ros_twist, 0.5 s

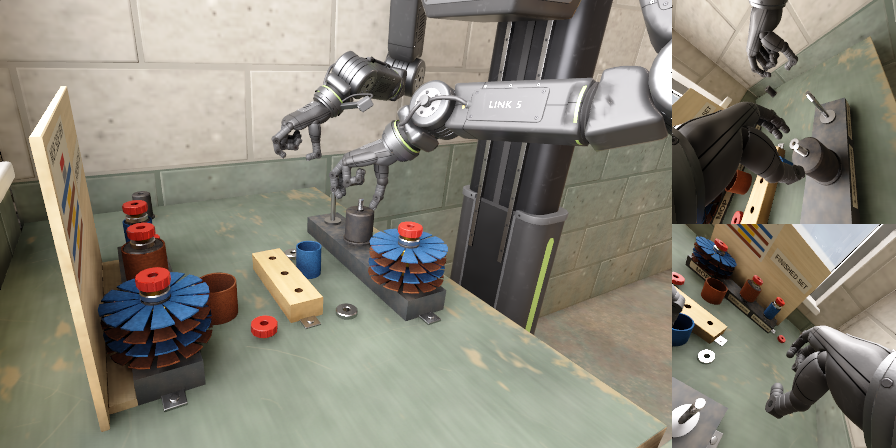R 351 -143 152, 18 0 -98, 98 -3 18, 26, tips 13 13 90, 13 66 91, 5 37 62, -8 34 55, -18 33 50. L 302 14 122, 10 -14 -99, -59 79 -17, 48, tips 12 -8 104, 20 -69 105, 5 -69 105, -8 -34 47, -18 -34 43. Base. Camera 658 595 358, -44 -81 -39, -88 46 4

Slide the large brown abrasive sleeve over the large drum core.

right_twist: {linear: {x: 0.000, y: 0.000, z: 0.000}, angular: {x: 0.00, y: 0.00, z: 0.00}}
right_gripper: {position: 0.026}
right_thumb: {thumb_x: 0.000, thumb_y: 0.000, thumb_z: 0.000}
right_index: {index_x: 0.000, index_y: 0.000, index_z: 0.000}
right_middle: {middle_x: 0.000, middle_y: 0.000, middle_z: 0.000}
right_ring: {ring_x: 0.000, ring_y: 0.000, ring_z: 0.000}
right_little: {little_x: 0.000, little_y: 0.000, little_z: 0.000}
left_twist: {linear: {x: 0.199, y: 0.050, z: -0.016}, angular: {x: -0.02, y: -0.01, z: 0.46}}
left_gripper: {position: 0.071}
left_thumb: {thumb_x: 0.000, thumb_y: 0.019, thumb_z: 0.000}
left_index: {index_x: 0.000, index_y: -0.021, index_z: 0.000}
left_middle: {middle_x: 0.000, middle_y: -0.021, middle_z: 0.000}
left_ring: {ring_x: 0.000, ring_y: 0.002, ring_z: 0.013}
left_little: {little_x: -0.001, little_y: 0.002, little_z: 0.011}
cmd_vel: {linear: {x: 0.000, y: 0.000}, angular: {z: 0.000}}
